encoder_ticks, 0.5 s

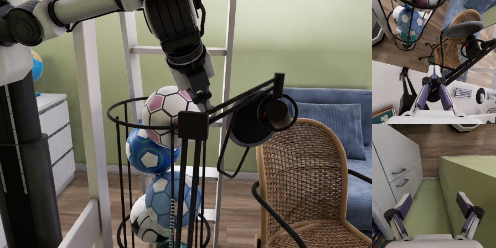R joints 127 23 67 -16 -58 -10, 643 -456 1178, 0 0 -100, 0 100 0, 96. L joints 162 73 81 -90 -106 12, 313 737 1202, -55 23 -80, -23 88 42, 0. Torso joints 845. Camera 904 752 1366, -94 -8 -33, -9 100 1
3490,2315,2814,1863,1388,1929,96,3895,2882,2969,1022,839,2182,0,845

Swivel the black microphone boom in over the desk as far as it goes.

3489,2315,2813,1863,1388,1929,96,3865,2862,2949,1043,867,2172,0,845
